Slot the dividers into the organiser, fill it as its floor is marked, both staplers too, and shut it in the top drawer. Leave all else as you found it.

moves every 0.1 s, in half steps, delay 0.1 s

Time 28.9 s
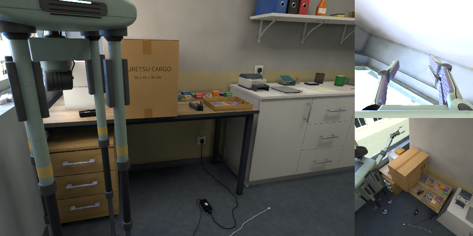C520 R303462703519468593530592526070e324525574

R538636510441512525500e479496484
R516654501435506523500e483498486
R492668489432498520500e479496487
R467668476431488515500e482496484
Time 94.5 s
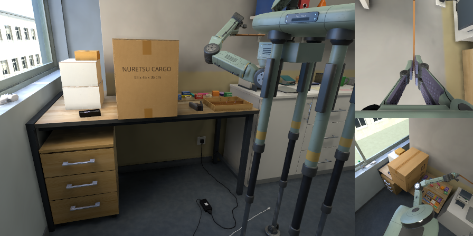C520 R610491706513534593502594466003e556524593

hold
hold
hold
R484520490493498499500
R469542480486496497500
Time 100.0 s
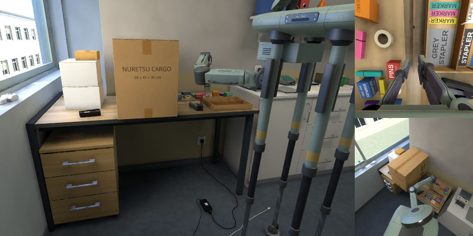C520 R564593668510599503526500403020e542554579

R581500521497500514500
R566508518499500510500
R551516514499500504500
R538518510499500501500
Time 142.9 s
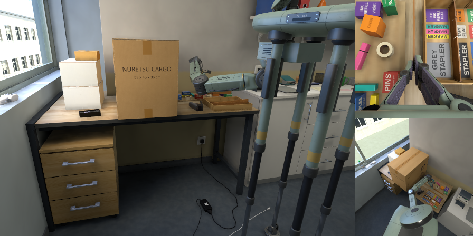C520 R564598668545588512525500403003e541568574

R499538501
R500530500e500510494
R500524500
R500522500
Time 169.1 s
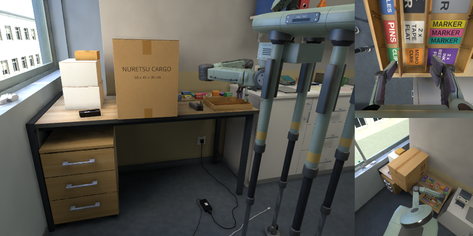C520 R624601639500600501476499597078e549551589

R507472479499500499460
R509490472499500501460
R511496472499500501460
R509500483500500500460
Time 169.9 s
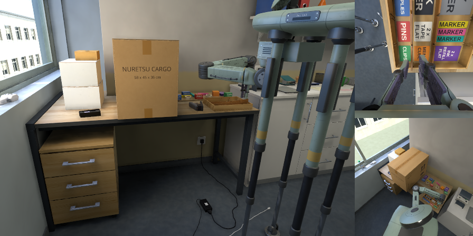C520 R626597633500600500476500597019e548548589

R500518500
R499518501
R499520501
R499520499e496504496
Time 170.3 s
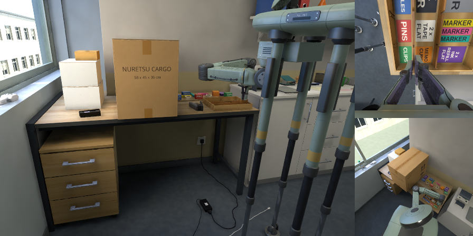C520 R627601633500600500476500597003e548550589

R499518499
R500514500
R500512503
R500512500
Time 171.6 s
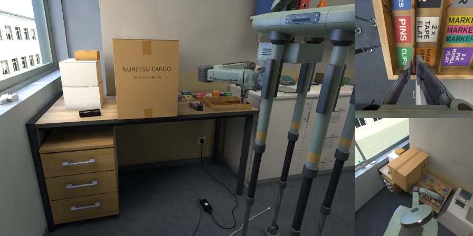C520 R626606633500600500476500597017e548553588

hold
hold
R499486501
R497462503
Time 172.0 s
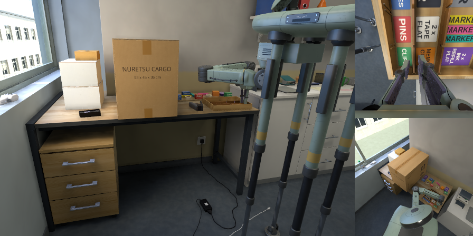C520 R626606633501600500477501597020e548553588

R483454514
R462464535
R442478552500498500500e489486486
R433488558e489486483
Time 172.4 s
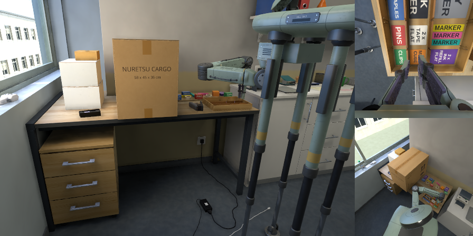C520 R621597638501600500476500597020e547549587

R431494561
R429496562
R429494562
R431496561501498501500e501490501
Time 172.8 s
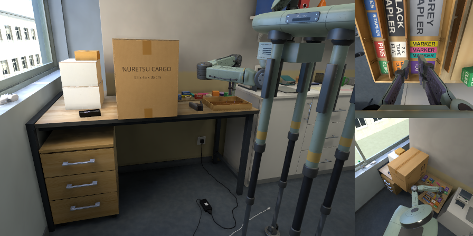C520 R605596651501600499476501597020e545548585

R432496559
R436496558
R442498552
R449502545
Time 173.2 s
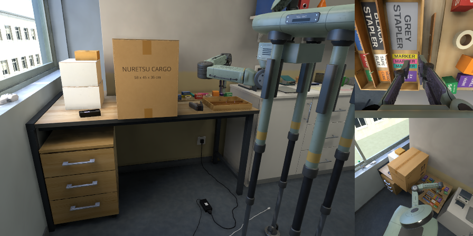C520 R591595664501600499475501597020e546547586

R456504538
R463504534e508490511
R473502524e504492504
R489500511
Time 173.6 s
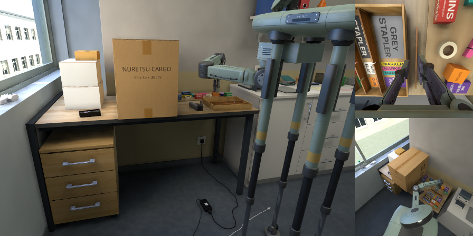C520 R581596672501600499475501597020e548546589

hold
hold
hold
R501522499
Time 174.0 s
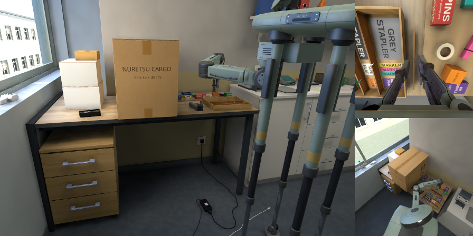C520 R581596673501600500475500597020e548546589

R503546500501500501500
R501554501
R500548500
R500542500
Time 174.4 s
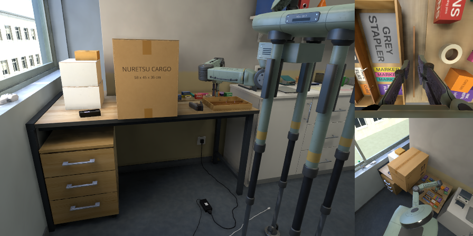C520 R581605673500600500475500597020e548551589

R501538499500500500480e500512500
R500522500
hold
R500500500
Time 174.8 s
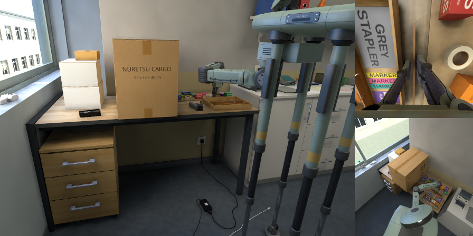C520 R582611673500600500475500597010e548554589

hold
hold
hold
hold
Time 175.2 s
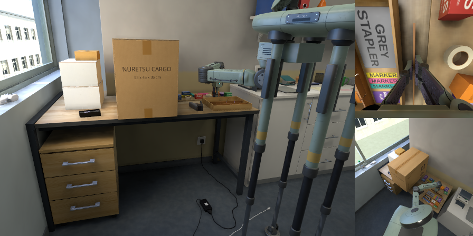C520 R582611673500600500475500597003e548554589

R500496500
R500472500
R500446497
R503436492500496500500
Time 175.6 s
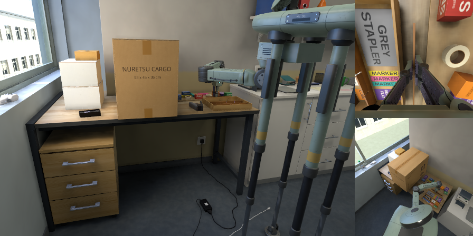C520 R582607673500600500475500597003e548553589

R507442482500486500500
R513458470499462501500
R517476460497440500500e487484482
R521488453497432500500e483488475
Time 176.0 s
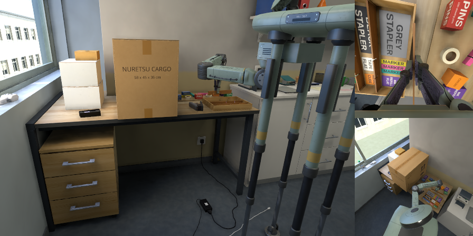C520 R584596668499600500456499590003e547548587

R521494448497430500500e483496475
R523496443499428499500e482496470
R521496445497426500500
R521494445497426500500
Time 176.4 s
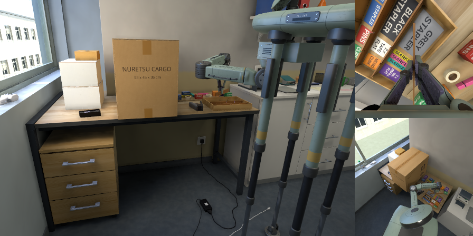C520 R588595656499600500416500555003e543546581

R524494445497426500500
R523498446497428500500e487496476
R521502451497432500500e489494477
R520506452500442500500e487498473
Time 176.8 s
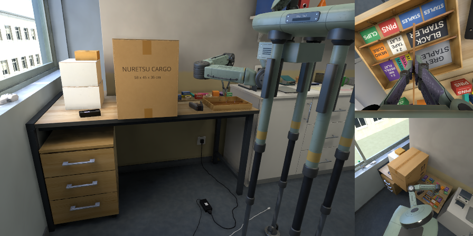C520 R593594644499600498400500503003e540546575

R520514455500454500500e490506479
R517522460499476499500e492510480
R516528465499492499500
R509518477
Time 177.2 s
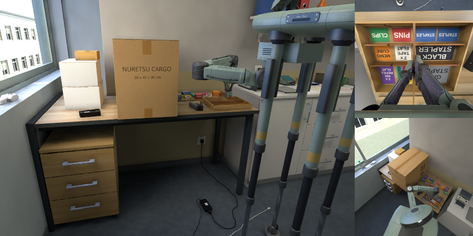C520 R598599634500600498403500476003e537547569

R503502494
hold
hold
R499504501500498500500
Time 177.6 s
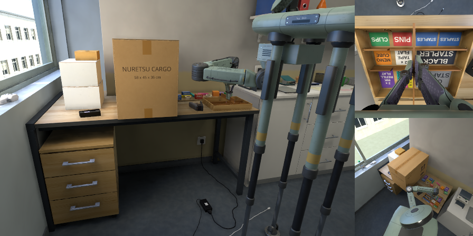C520 R598599633500600497403500476003e537548569

R500506503
R500508503
R500508500
R500506500
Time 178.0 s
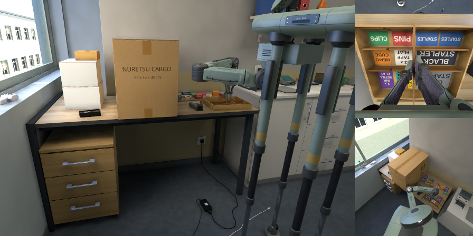C520 R598601633501600497403500475003e537548569

R499502501
R499502504
R497502506
R499502504
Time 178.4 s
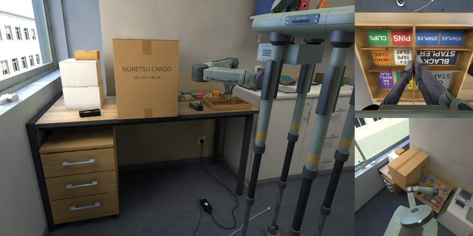C520 R598601634500600497403500475003e537549569

hold
R500504500501500501500
R501506499504500501500
R500504497504500501500
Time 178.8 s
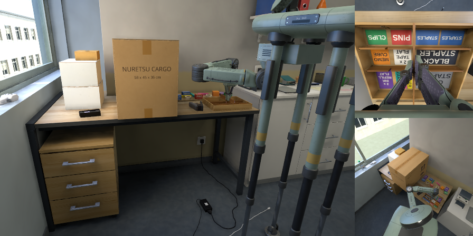C520 R598602634500600499403499475003e537549569

hold
R500500500
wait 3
R501502501
R501504501
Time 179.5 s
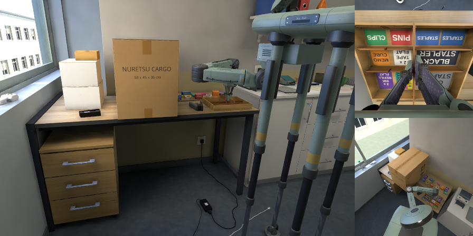C520 R598602634499600500403499475003e536549568

R500506500
R500506500
R500506500
R500508500
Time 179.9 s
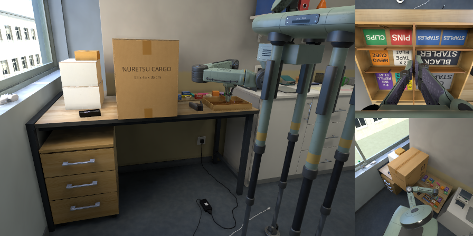C520 R598604634499600500403499475003e537550569

R500508500
hold
hold
hold
R500510500
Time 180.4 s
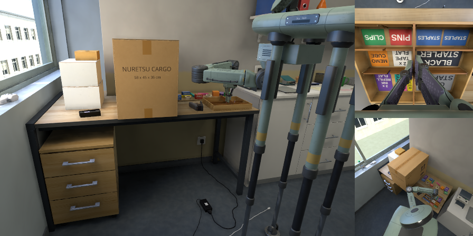C520 R598605634499600500403499475003e537551568

R500518500
R500522500
R500520500
R500516500
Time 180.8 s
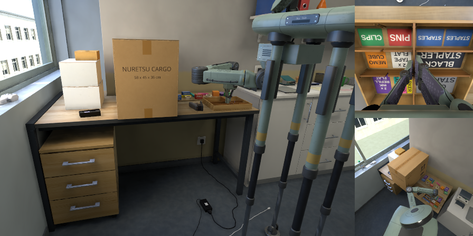C520 R598608634499600500403499475003e537552568

R500512500500500500510
hold
hold
R500500500
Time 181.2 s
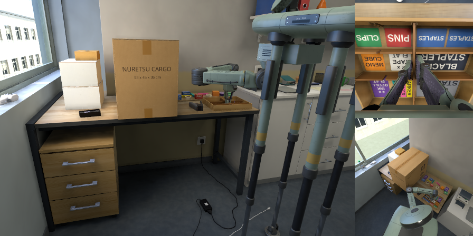C520 R598611634499600500403499475012e537554568

hold
hold
R500472500
R501444501501498499504
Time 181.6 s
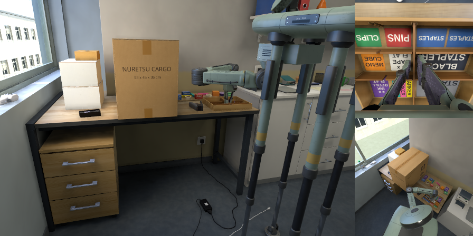C520 R598611634499600500403499475016e537554568

R500426508504490499500
R497420517508478500500e501452501
R496406530516462499500e501440496
R494400540521450496500e506442497
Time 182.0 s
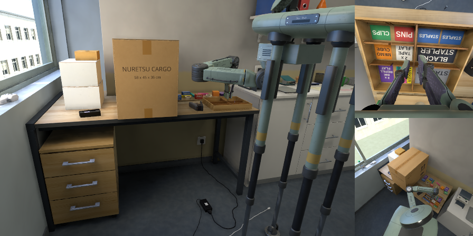C520 R598593637500600505407501463020e537543568

R494396545523444494500
R494394548524442496500
R493396549524442496500
R493396555527444496500e520438511
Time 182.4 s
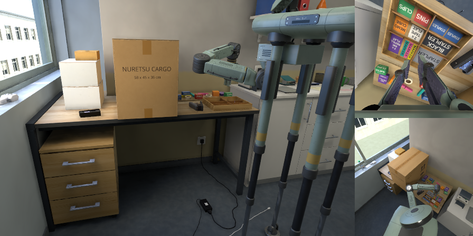C520 R597573645498598519426512433020e538534569

R491398562531456492500e517448506
R491394571538466487500e511464500
R491398574541474484500e508478500
R490398581542476483500
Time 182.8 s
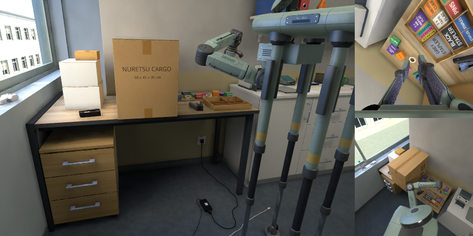C520 R595550658494591540454533417020e542524570

R489400582544478484500
R489400582544478484500
R489398582544478484500e514484517
R490398583544478484500e517484520
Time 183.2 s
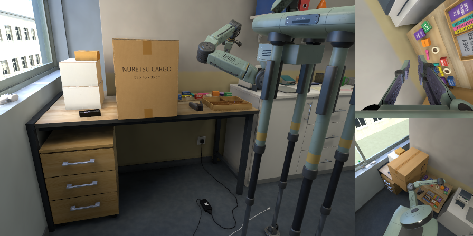C520 R593527676495575566475563426020e544521573

R489398582545478486500e520484523
R489400582545478486500e523488528
R490408575541480487500e525488531
R490418566535482487500e525502540
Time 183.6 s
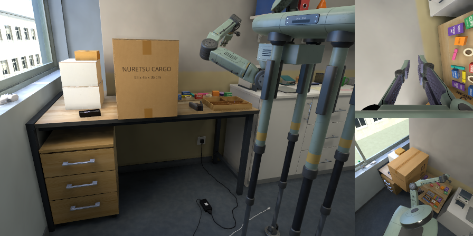C520 R590505694490552585494585447020e549517578

R493444547527486490500e520518540
R494468528518490496500e511518528
R494486514
R499496504
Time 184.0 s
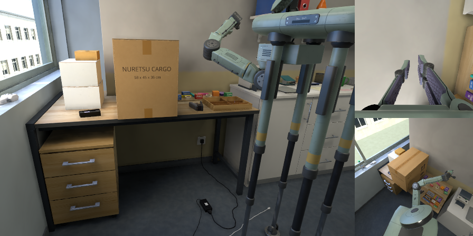C520 R589492704484535592506594465020e554518586

hold
hold
hold
hold
